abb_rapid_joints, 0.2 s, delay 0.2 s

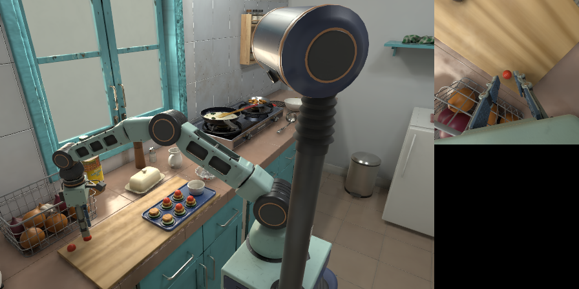R joints -16 54 13 62 -12 66 -25, 622 243 66, 0 0 -100, -80 60 0, 39. Torso joints 318. Base. Camera -209 618 750, 52 -74 -42, -82 -58 0
MoveAbsJ [-15.7,53.7,13.2,61.9,-11.6,65.8,-24.8], vmax, fine, tool0;
g_MoveTo 39.5;
Set_torso [318.1];
Set_base [0.0,0.0,0.0];

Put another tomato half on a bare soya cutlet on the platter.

MoveAbsJ [-15.9,55.1,13.0,61.9,-11.8,64.2,-24.5], vmax, fine, tool0;
Set_base [0.0,-0.1,0.0];
